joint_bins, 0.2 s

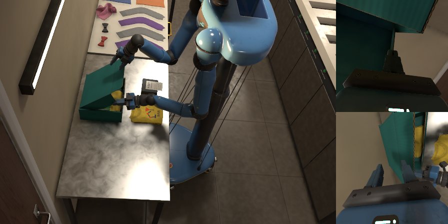R joints -30 15 121 -16 -109 -68, 518 -25 349, 50 0 -86, -86 1 -50, 50. L joints -28 -15 92 -91 -32 104, 515 116 171, 98 7 -18, -9 99 -10, 2. Torso joints 813. Base. Camera 388 1305 1653, -11 -61 -79, -99 0 13

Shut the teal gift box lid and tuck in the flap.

127 130 122 127 131 129 136 128 128 128 128 128 128 9 128 128 128 128
